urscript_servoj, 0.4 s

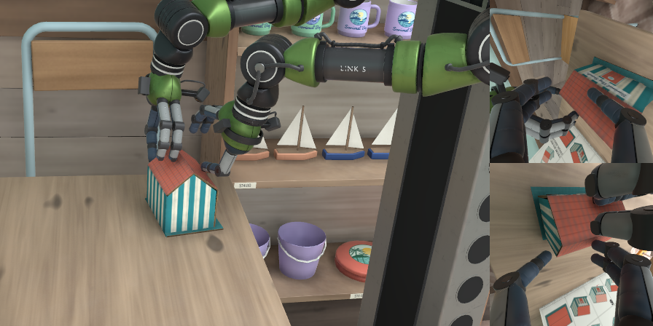R joints -7 -10 95 -15 -77 -77, 428 -150 860, 18 44 -88, -4 89 44, 59, tips 0 -39 145, 12 38 147, -12 37 146. L joints -43 -9 91 -1 -69 -40, 357 -114 878, 20 -74 -64, 4 66 -75, 53, tips 0 33 145, 12 -38 146, -12 -38 146. Torso joints 788. Base. Camera 802 922 1384, -41 -81 -43, -90 42 8
servoj([-0.1138, -0.1796, 1.6636, -0.2615, -1.3515, -1.3442]) # right
rq_move(135) # right
set_thumb([0.000, -0.039, 0.145]) # right
set_index([0.012, 0.038, 0.147]) # right
set_middle([-0.012, 0.037, 0.146]) # right
servoj([-0.7522, -0.1502, 1.5943, -0.0186, -1.2102, -0.7026]) # left
rq_move(147) # left
set_thumb([0.000, 0.033, 0.145]) # left
set_index([0.012, -0.038, 0.146]) # left
set_middle([-0.012, -0.038, 0.146]) # left
set_torso([0.788])
set_base([0.000, 0.000, 0.0000])

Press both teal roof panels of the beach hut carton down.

servoj([-0.1137, -0.1768, 1.6616, -0.2624, -1.3534, -1.3483]) # right
servoj([-0.7405, -0.1347, 1.5313, -0.0088, -1.1669, -0.7183]) # left
rq_move(73) # left
set_thumb([0.000, 0.070, 0.142]) # left
set_torso([0.787])
